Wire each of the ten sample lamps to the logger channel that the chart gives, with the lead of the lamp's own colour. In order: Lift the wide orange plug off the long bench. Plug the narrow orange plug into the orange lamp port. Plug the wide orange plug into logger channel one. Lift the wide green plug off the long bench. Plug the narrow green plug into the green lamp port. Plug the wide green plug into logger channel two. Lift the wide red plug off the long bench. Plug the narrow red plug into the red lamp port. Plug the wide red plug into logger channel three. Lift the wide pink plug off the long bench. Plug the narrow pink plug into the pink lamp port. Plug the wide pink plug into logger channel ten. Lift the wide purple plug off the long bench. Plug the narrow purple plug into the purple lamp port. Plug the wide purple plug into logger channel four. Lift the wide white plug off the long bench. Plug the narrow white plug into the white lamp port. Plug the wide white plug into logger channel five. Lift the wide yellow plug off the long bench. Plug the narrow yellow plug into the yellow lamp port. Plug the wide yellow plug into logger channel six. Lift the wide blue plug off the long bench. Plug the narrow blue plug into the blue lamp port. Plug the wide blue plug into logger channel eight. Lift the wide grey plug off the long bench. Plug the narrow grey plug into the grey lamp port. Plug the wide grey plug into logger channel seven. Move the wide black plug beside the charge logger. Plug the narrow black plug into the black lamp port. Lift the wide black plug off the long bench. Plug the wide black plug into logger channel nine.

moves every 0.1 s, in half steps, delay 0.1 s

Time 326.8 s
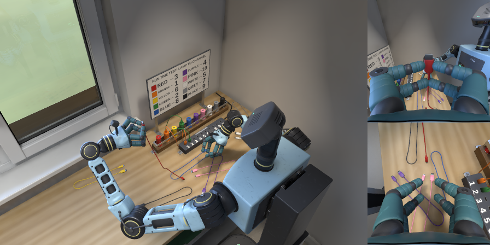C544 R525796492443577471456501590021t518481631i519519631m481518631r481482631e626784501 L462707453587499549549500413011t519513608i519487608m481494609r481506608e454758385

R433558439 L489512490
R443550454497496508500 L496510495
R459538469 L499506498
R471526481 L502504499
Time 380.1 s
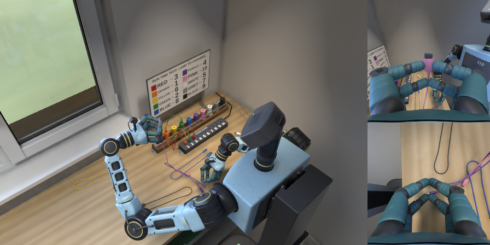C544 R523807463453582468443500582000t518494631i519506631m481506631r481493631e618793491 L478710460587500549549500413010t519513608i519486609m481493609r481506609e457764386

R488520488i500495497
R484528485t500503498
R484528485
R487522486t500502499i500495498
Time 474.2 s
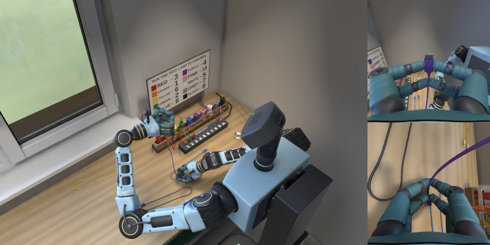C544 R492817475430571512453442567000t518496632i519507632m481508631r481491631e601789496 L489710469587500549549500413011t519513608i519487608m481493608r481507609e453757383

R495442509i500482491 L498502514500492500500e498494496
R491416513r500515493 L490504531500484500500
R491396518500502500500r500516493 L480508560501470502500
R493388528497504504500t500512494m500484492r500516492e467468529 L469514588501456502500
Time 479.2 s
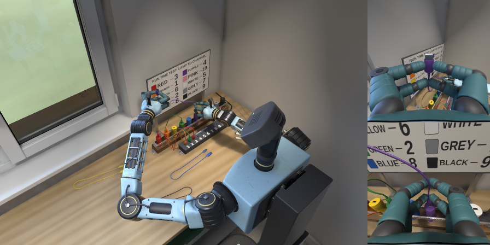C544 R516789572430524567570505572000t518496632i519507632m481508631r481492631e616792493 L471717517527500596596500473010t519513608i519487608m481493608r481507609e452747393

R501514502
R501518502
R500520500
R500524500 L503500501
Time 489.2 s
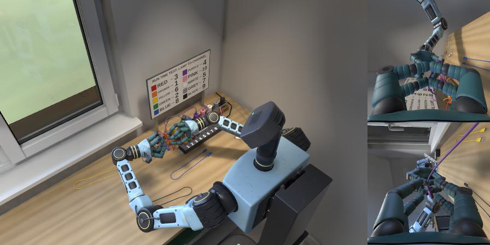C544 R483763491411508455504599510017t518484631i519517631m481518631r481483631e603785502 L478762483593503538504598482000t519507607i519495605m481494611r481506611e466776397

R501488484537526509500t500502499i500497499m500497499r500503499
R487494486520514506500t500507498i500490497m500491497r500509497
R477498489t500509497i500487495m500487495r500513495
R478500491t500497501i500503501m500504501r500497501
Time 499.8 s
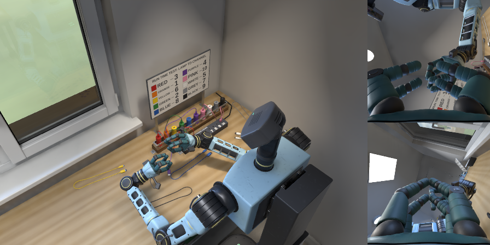C544 R480763482421459455453588502000t518494631i519507632m481507631r481494630e594797478 L482768467584460536521586548023t519519609i519480609m481480609r481520609e483793386

Rt500503499 L504498500500500500500
hold
Rt500503499i500495498
hold
R511504504t500501499i500497498m500497499r500502499 L498500496t500499500i500501500m500502499r500498499
R523510511t500494500i500504499m500504500r500496500 L490504494t500497499i500505498m500505497r500495497
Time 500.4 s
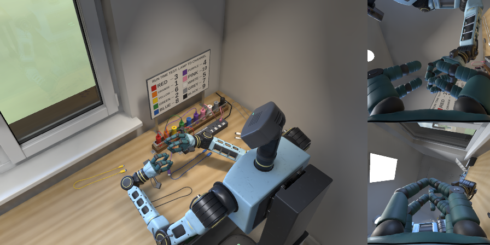C544 R480763482421458455452588502000t518494631i519507631m481507631r481494630e594797478 L483768467584459536521585548023t519519609i519480609m481480609r481520609e483793386

R545520525504500498500t500487500i500512500m500510500r500489501 L481510492499500503500t500499500i500502500m500502499r500498499
R572532541510498498500t500486500i500514500m500512500r500487500 L472520491496500511500t500497498i500505497m500506497r500494497
R590536550525494492500t500490500r500490500 L472528498490500525500t500500501i500499501m500499501r500501501
R595532552545492488500t500496500i500506500r500495500 L481534511483502543500
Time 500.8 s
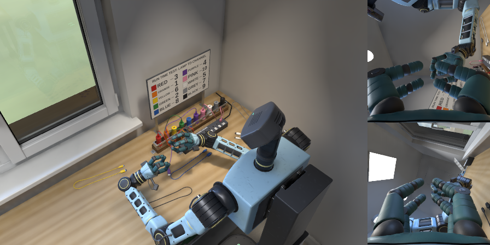C544 R487767486421461454454588504019t518482631i519517631m481515631r481484631e599798479 L479770466585462536519586547017t519517608i519484607m481484607r481515607e481792386

R594524549562488482500i500502500 L491536524477502559500m500497502r500503502
R589518544576486477500t500501500 L498538534472502573500
R586514541583484474500i500499500 L502538537469502579500
R584514538587484474500 L504538540468502582500
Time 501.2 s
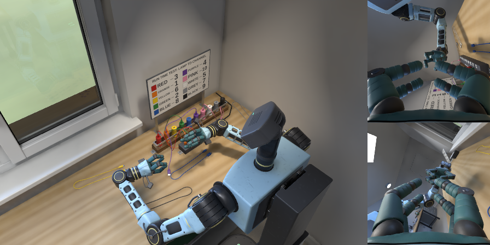C544 R502771493421486441462587531024t518480631i519520631m481519631r481481631e611794489 L478777470592494537491593536019t519518609i519482609m481482609r481518609e474787388

R583514536588482471500 L503536539468500582500
R582516534588484471500t500501500i500499500m500499500 L504536540468500582500e456446523
R582518532588484471500 L503534539470500581500
R581520530588484471500 L501534539470502583500
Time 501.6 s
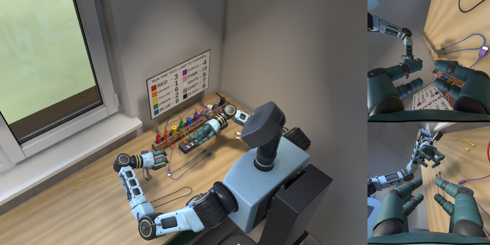C544 R514775498427527437470570565022t518481631i519519631m481519631r481481631e621784503 L478784476585540533452585521019t519518609i519482609m481482609r481518609e467780391

R583522530588484471500 L501532539470502583500
R582524528588484471500 L502532541469502583500
R582524528586484472500 L504530540468500582500
R578526525585484473500 L504530540468500582500
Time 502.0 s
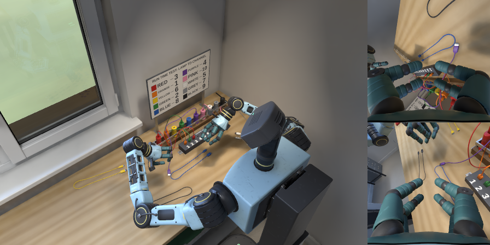C544 R527779503439564454472537589021t518481631i519519631m481518631r481481631e630772510 L478790483560577522420559510019t519518609i519482609m481482609r481518609e463772398

R568524521573486477500 L503528539470502581500
R554520516558490482500 L503530539471502580500
R536512510538492487500 L503538534474502572500
L502554528480500556500
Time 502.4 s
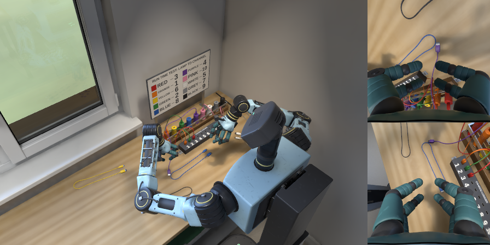C544 R538784507450584479468505595021t518481631i519519631m481518631r481481631e636764512 L478796489521597507402521505019t519518609i519482609m481482609r481518609e463765410

R509502500509498496500 L501572517487500537500
L502588508
R501500497 L503586501
L503572496
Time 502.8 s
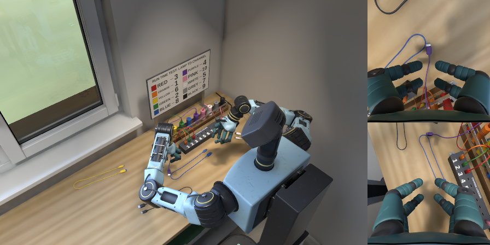C544 R540785508453587484467500594021t518481631i519519631m481518631r481481631e637763512 L477807492501600500400501504019t519518609i519482609m481482609r481518609e467764417

L503548496501500502500
hold
hold
hold
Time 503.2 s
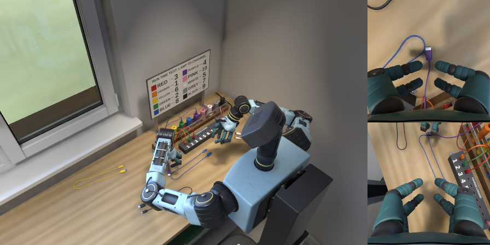C544 R540785508453587484467500594021t518481631i519519631m481518631r481481631e637763512 L478815492500600500400500504019t519518609i519482609m481482609r481518609e469767416

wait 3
L499498498
R498498496
hold
L499500498
hold
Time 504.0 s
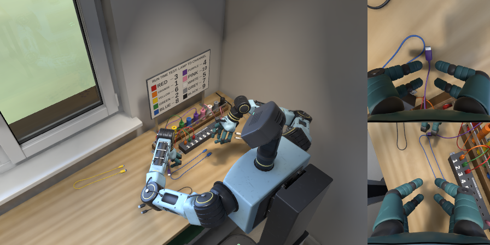C544 R539784507453587483467500594021t518481631i519519631m481518631r481481631e637763512 L477815492500600500400500504019t519518609i519482609m481482609r481518609e469767416

R501500497
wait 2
L500508500504498500500
L499518503509492500500
L497536508516488501500
L496548511521484501500
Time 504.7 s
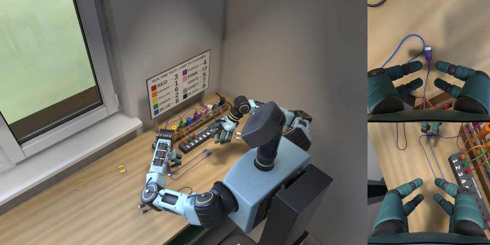C544 R539785507453587483467500594021t518481631i519519631m481518631r481481631e637763512 L477816492500600501400500503019t519518609i519482609m481482609r481518609e469768415

L497550508518486500500
L499544503513490500500
L500534496
L502524490504498500500
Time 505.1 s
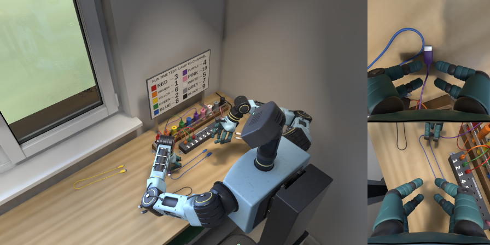C544 R539785507453587483467500594021t518481631i519519631m481518631r481481631e637763512 L477824494499599510400500495019t519518609i519482609m481482609r481518609e469772412

R501498497 L501514488
L501508488
hold
hold
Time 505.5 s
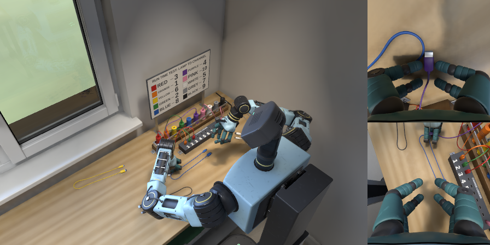C544 R539785507453587483467500594021t518481631i519519631m481518631r481481631e637763512 L477827493499599512400500494019t519518609i519482608m481482609r481518609e469773410

Lt500501500i500499501
Lt500495500i500504501m500505500r500495500
hold
hold
L498502496t500499500i500502501m500505500r500495500
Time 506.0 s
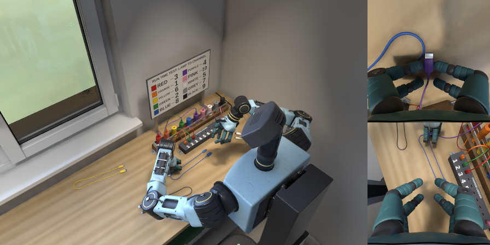C544 R540784507453587483467500594021t518481631i519519631m481518631r481481631e637763512 L477827493499599512400500494014t519514609i519484608m481485609r481515609e469773410

Lt500501500i500499500m500505500r500495500
Lm500505500r500495500
Lm500505500r500495500
Lm500505500r500495500
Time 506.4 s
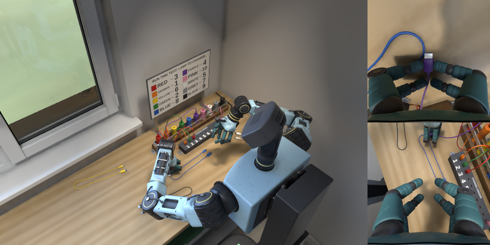C544 R539784507453587483467500594021t518481631i519519631m481518631r481481631e637763512 L477827493499599512400500494014t519514609i519484608m481490609r481510609e469773410

Lm500505500r500495500
Li500499501m500505500r500495500
Lt500499500i500501500m500503498r500498498
Lt500497498i500504498m500505495r500495495
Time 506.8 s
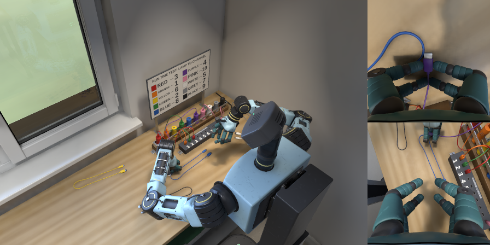C544 R539784507453587483467500594021t518481631i519519631m481518631r481481631e637763512 L477827493499599512400500494014t519514609i519484608m481492611r481508611e469773410

hold
L498496496i500504499
L498488496
L499474498t500498500
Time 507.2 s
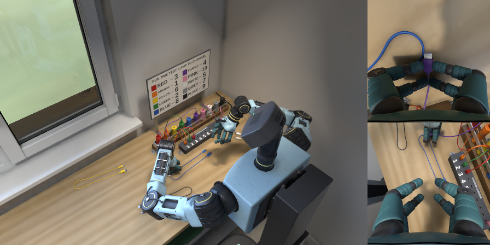C544 R539784507453587483467500594021t518481631i519519631m481518631r481481631e637763512 L477827493499599512400500494012t519513608i519485607m481492610r481508610e469773410

L501464497
L501462497
L501470497
L502480499
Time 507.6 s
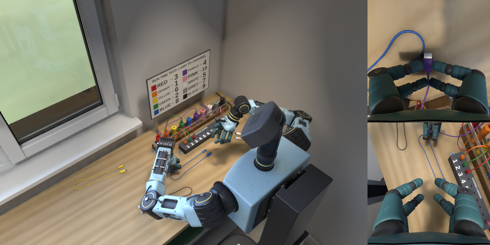C544 R539784507453587483467500594021t518481631i519519631m481518631r481481631e637763512 L477823493499599512400500494011t519512609i519485608m481492610r481508610e468772410

hold
hold
hold
hold
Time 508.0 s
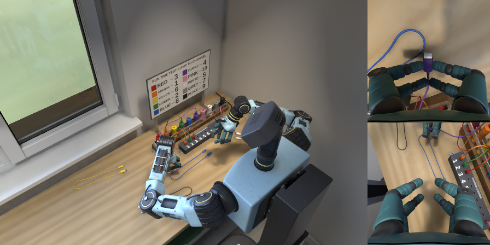C544 R539784507453587483467500594021t518481631i519519631m481518631r481481631e637763512 L477820493499599512400500494011t519512609i519485608m481492610r481508610e468772410

L501490497t500497498i500506497m500508495r500492495
L501476497t500495496i500509494m500511492r500489492
L499452498
L499432498t500495496
L499414498t500495497
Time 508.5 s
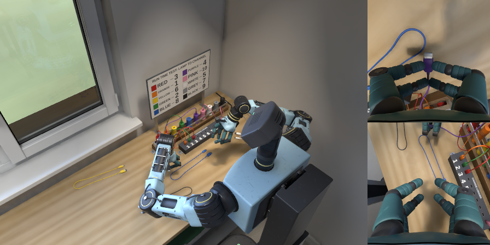C544 R539784507453587483467500594021t518481631i519519631m481518631r481481631e637763512 L477816493499599512400500494009t519512608i519486608m481492609r481507609e467771410

R499498498498500501500t500495500i500505500m500505500r500495500 L501406497
R492494497491504500500 L501402497
R480488496479508499500i500504500m500505500 L501402497
R461478492457516498500 L500402500e488454521
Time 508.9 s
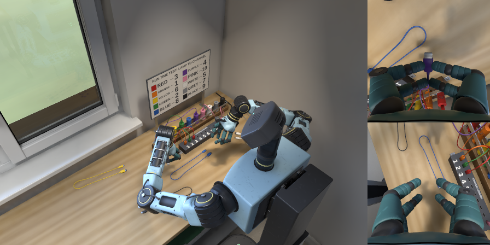C544 R539784507453586482468502595029t518477631i519522631m481522631r481478631e637763512 L477802492499599513400500494009t519512608i519486608m481492609r481507609e465766412

R440468491437522497500 L500408500e482442517
R426462489420528496500 L499424498e482444513
R419458488412532495500 L501444497499500498500e485452510
R418458486407534495500 L500464496500498491500e487466500
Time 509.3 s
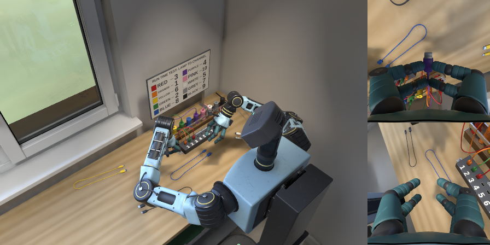C544 R530779506451577460479534592030t518476631i519523631m481524631r481476631e627767514 L477788493499599512400499494009t519511608i519486608m481492609r481507609e463759414

R417460484405536496500 L501476493502496481500e489484492
R418462481405536496500 L501478488504494463500e490498483
R420464480405536496500 L502476486505490445500
R421468478405536496500 L501472484505488431500
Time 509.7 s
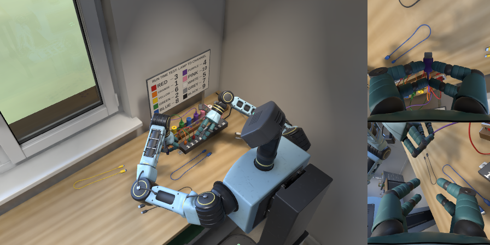C544 R516773503442551436496576565030t518476631i519523631m481524631r481476631e616772513 L477784492510599513401511492009t519511607i519486608m481492609r481507609e461755413

R420468476405536496500 L503468483506488424500
R421470473407536495500 L502464481507488421500
R423472472410534496500 L502464481509486421500
R426476471423530497500 L502464481509486421500
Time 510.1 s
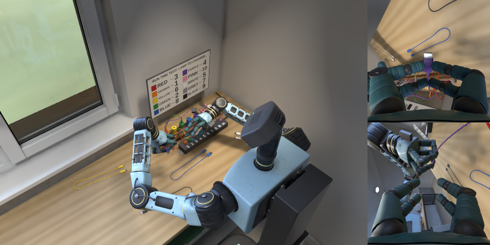C544 R503767500430518431506598519031t518476631i519523631m481524631r481476631e608780507 L478779490547587518414549487009t519511607i519487608m481493609r481507609e460758409

R429482472439524498500 L502462481508486419500
R431488471462516498500 L500462482508486419500
R434492472 L499462483508486419500
R436494473 L499462483508486419500
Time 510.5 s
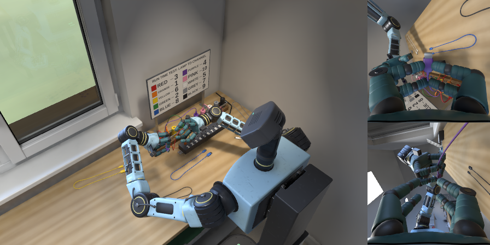C544 R491764496423497437508599486031t518476631i519523631m481524631r481476631e603786501 L479772487577558525444581484009t519511607i519487608m481493609r481507609e461764405

R442496475 L499462483508488419500
R452496478 L499462483507488421500
R466498485 L501464484507488426500
R482498491 L501470488507490439500
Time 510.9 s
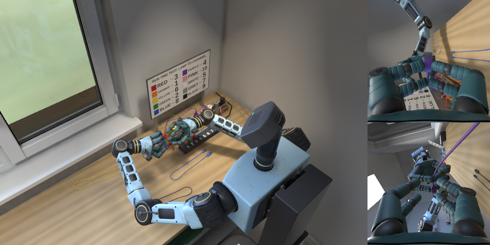C544 R482763492422496438508598484031t518476631i519523631m481524631r481476631e595785499 L479765485592520533484598484009t519511607i519487608m481493609r481506609e464771402

L502478490505494454500e518528487
hold
L503494496502498486500
hold
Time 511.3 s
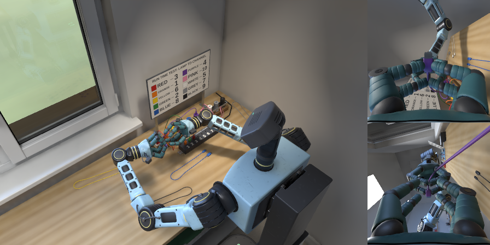C544 R480763492422496438508598484031t518476631i519523631m481524631r481476631e593785499 L478762483593497537509599486009t519511607i519487608m481493609r481506609e467777399

hold
hold
hold
hold
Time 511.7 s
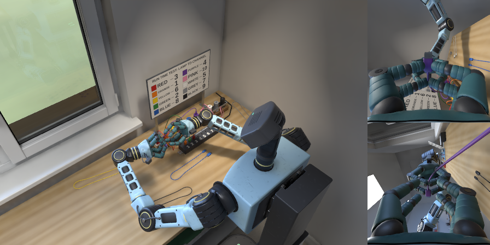C544 R480763492422496438508598484031t518476631i519523631m481524631r481476631e593785499 L478761483593495537510599487009t519511607i519487608m481493609r481506609e467777398

L506500499
R504498500
hold
L504498500
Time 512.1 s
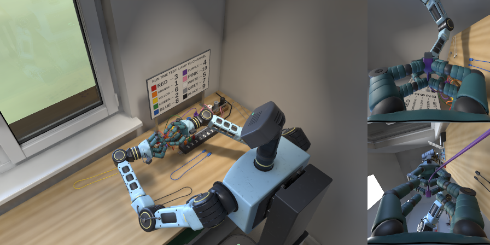C544 R480763492422496438508598484031t518476631i519523631m481524631r481476631e593785499 L479762483593495537510599487009t519511607i519487608m481493609r481506609e467777398

hold
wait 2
R498498496
R491498491502498499500
R480496485502496499500
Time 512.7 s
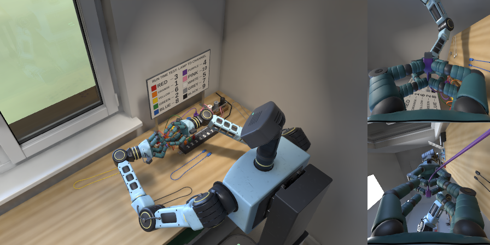C544 R480763492422496438508598484031t518476631i519523631m481524631r481476631e593785499 L479761484593495537510599487009t519511607i519487608m481493609r481506609e467777399

R471496481504494498500
R469494477
R474496477502496499500
R480496481
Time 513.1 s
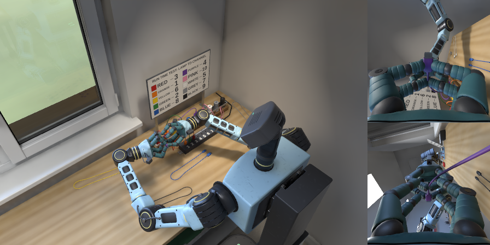C544 R476763489423497436509599486031t518476631i519523631m481524631r481476631e589783499 L479761484593495537510599487009t519511607i519487608m481493609r481506609e467777399

R488498488
hold
hold
hold
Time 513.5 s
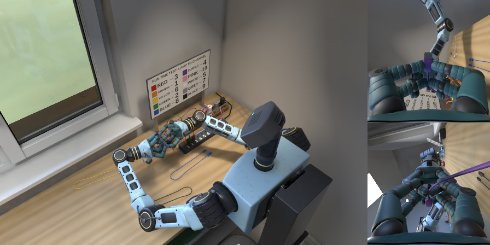C544 R473762487424498435509599486031t518476631i519523631m481524631r481476631e586782498 L479761484593495537510599487009t519511607i519487608m481493609r481506609e467777398

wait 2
R501498497t500504500i500495500m500495500r500504500
hold
Rt500504500i500495500m500495500
Rt500504500i500495500m500495500r500504500
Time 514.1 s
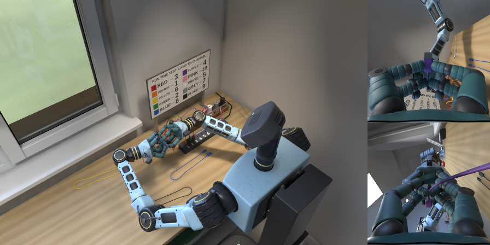C544 R473762487424498435509599486024t518480631i519520631m481520631r481479631e586782498 L479761484593495537510599487009t519511607i519487608m481493609r481506609e467777398

Rt500504500i500495500m500495500r500504500
Rt500504500i500495500m500495500
Rt500504500i500495500m500495500r500504500
Rt500504500i500495500m500495500r500504500
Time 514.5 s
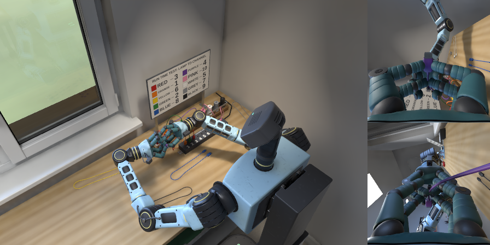C544 R473762487424498435509599486014t518484631i519515631m481515631r481483631e586782498 L479761484593495537510599487009t519511607i519487608m481493609r481506609e467777398

Rt500504500i500495500m500495500
Rt500504500i500495500m500495500r500504500
Rt500504500i500495500m500495500r500504500
Rt500504500i500495500m500495500
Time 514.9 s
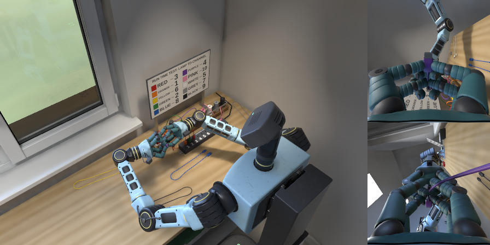C544 R473762487424498435509599486004t518489631i519509631m481510631r481487631e586782498 L479761484593495537510599487009t519511607i519487608m481493609r481506609e467777398

Rt500504500i500496500m500500499r500504500
Rt500504500i500495500m500501499r500504500
Rt500505500i500495500
Rt500505500i500494500r500499500
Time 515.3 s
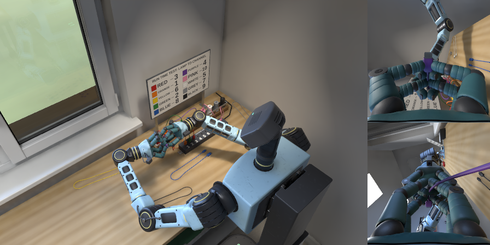C544 R473762487424498435509599486000t518492631i519506632m481510631r481490631e586782498 L479761484593495537510599487009t519511607i519487608m481493609r481506609e467777399

Rt500506500
Ri500496498r500501500
Rt500506497i500490495m500494498r500507498
Rt500510494i500483491m500488495r500514495
